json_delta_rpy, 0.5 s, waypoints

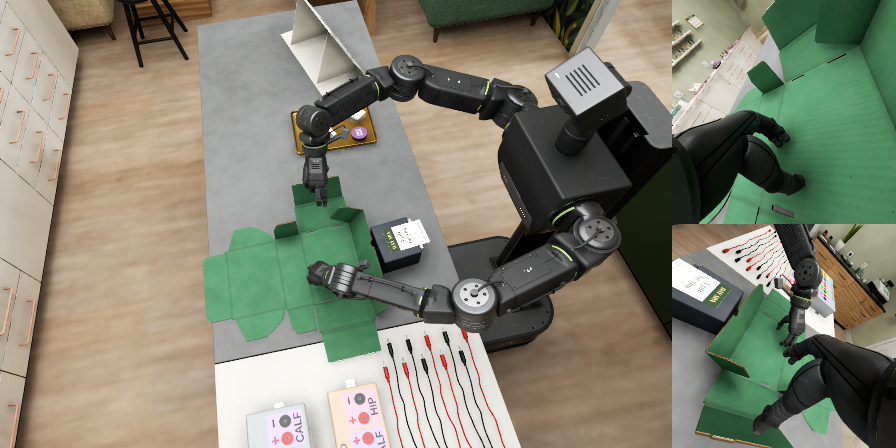R 618 -142 172, -4 -13 -99, 23 96 -14, 81, tips 14 -9 104, 19 88 105, 5 84 106, -8 34 55, -18 33 50. L 663 61 15, 1 0 -100, -58 82 0, 47, tips 13 -10 105, 20 -69 105, 5 -70 105, -8 -34 55, -17 -33 50. Base. Camera 679 547 1156, -6 -50 -86, -98 20 -4

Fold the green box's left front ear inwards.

{"right": {"position": {"x": 8.2, "y": 15.9, "z": -9.9}, "rotation": {"roll": 2.5, "pitch": -1.0, "yaw": -4.0}, "grip": 0.90, "thumb": {"thumb_x": -1.5, "thumb_y": 7.8, "thumb_z": 0.5}, "index": {"index_x": 0.7, "index_y": -6.6, "index_z": 0.5}, "middle": {"middle_x": 0.5, "middle_y": -4.0, "middle_z": -0.1}, "ring": {"ring_x": 0.0, "ring_y": 0.0, "ring_z": 0.3}, "little": {"little_x": 0.2, "little_y": 0.0, "little_z": 0.2}}, "left": {"position": {"x": -1.8, "y": 1.7, "z": 3.0}, "rotation": {"roll": -0.1, "pitch": 0.3, "yaw": 0.0}, "grip": 0.85, "thumb": {"thumb_x": 4.1, "thumb_y": 15.4, "thumb_z": -1.6}, "index": {"index_x": -0.9, "index_y": -5.0, "index_z": -0.1}, "middle": {"middle_x": -0.9, "middle_y": -8.0, "middle_z": 0.9}, "ring": {"ring_x": 0.0, "ring_y": 0.0, "ring_z": -1.7}, "little": {"little_x": 0.2, "little_y": 0.0, "little_z": 0.1}}, "base": {"forward": 0.2, "left": 0.1, "turn_left": 0.0}}
